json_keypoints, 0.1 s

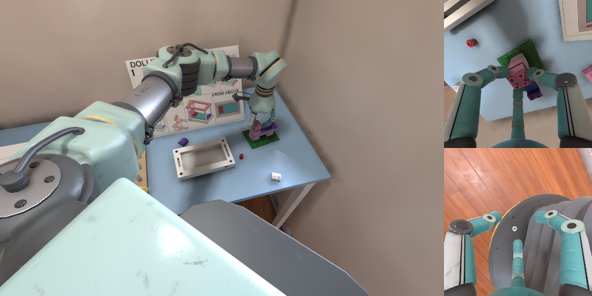R -93 -237 426, -54 12 -84, 22 97 -1, 60, tips 0 -38 147, 33 19 147, -33 19 147. L 607 233 872, -3 1 -100, 56 83 -1, 33, tips 0 24 146, 22 -12 146, -21 -12 146. Base. Head 34 54. Camera 85 41 1459, 49 33 -81, 56 -83 0
{"right": {"points": [-28.4, -251.1, 525.8, -102.0, -276.1, 426.0, -84.0, -198.3, 425.2], "thumb": [0.0, -37.6, 146.8], "index": [33.0, 19.0, 146.8], "middle": [-33.0, 19.0, 146.8]}, "left": {"points": [610.5, 232.2, 991.8, 622.4, 255.2, 871.7, 592.5, 211.1, 872.0], "thumb": [0.0, 24.1, 145.7], "index": [22.3, -11.9, 146.1], "middle": [-21.1, -12.2, 145.7]}, "base": [0.0, 0.0, 0.000], "head": [0.593, 0.940]}

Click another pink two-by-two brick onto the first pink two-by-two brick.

{"right": {"points": [-28.6, -251.0, 525.9, -102.1, -276.2, 426.0, -84.0, -198.1, 425.2], "thumb": [0.0, -38.1, 146.7], "index": [33.1, 18.6, 146.9], "middle": [-33.1, 18.6, 146.9]}, "left": {"points": [610.8, 231.7, 987.3, 618.6, 248.6, 867.2, 597.1, 216.9, 867.5], "thumb": [0.0, 20.6, 144.4], "index": [16.0, -9.5, 143.2], "middle": [-14.3, -9.8, 143.0]}, "base": [-0.2, 0.1, 0.000]}
